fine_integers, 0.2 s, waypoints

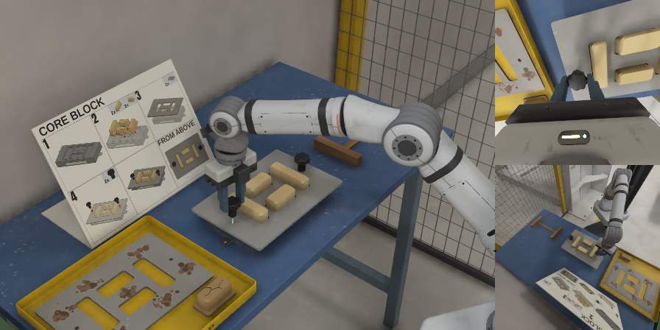R 480 515 106, 0 0 -100, 42 -91 0, 37. Base. Camera -713 848 1124, 77 -24 -59, -30 -95 -1
47994,51532,10571,30638,6736,-36,3673,0,0,0

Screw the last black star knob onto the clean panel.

47956,51436,10419,30674,6907,25,2692,-23,2,-1
